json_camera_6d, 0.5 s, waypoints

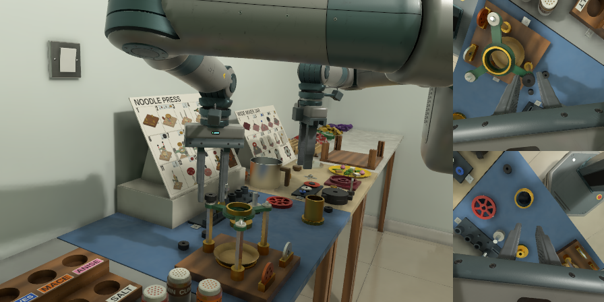R 224 34 1070, -5 97 22, 18 23 -96, 32. L -36 103 859, -6 97 22, -99 -2 -17, 36. Base. Camera 449, 5 -97 -22
{"right": {"position": [0.224, 0.034, 1.070], "rotation": [0.982, 0.005, 0.188, 0.182, 0.225, -0.957], "gripper": 0.032}, "left": {"position": [-0.036, 0.103, 0.859], "rotation": [0.163, 0.226, -0.960, -0.985, -0.018, -0.172], "gripper": 0.036}, "base": [0.000, 0.000, 0.000]}

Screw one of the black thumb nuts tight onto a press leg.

{"right": {"position": [0.224, 0.034, 1.071], "rotation": [0.982, 0.005, 0.188, 0.182, 0.225, -0.957], "gripper": 0.032}, "left": {"position": [-0.036, 0.102, 0.859], "rotation": [0.976, 0.095, -0.196, -0.211, 0.201, -0.957], "gripper": 0.036}, "base": [0.000, 0.000, 0.000]}
